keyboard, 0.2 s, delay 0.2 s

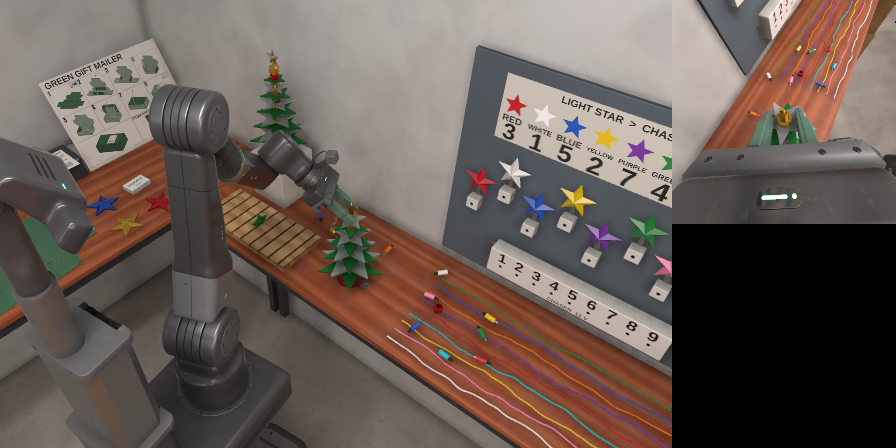R 31 883 994, 70 70 -14, -19 0 -98, 31. Base. Camera 1112, 0 68 73, 100 0 0

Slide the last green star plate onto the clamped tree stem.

> a9 r8 w3
